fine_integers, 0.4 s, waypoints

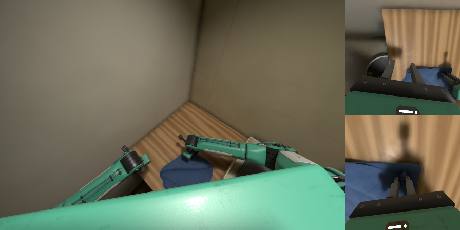R 433 -174 26, 4 -4 -100, 69 -72 6, 18. L 379 116 134, 24 -5 -97, 39 -91 15, 44. Base. Head -9 52. Camera 128 -12 877, 61 -9 -79, -15 -99 0
43326,-17432,2555,28623,11568,333,1768,37946,11558,13430,29490,6352,3488,4370,0,0,0,-1506,9019

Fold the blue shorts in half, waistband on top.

43143,-17271,2482,28583,11644,191,1763,37958,11562,13428,29384,6542,3543,4370,-6,-2,2,-1488,9048
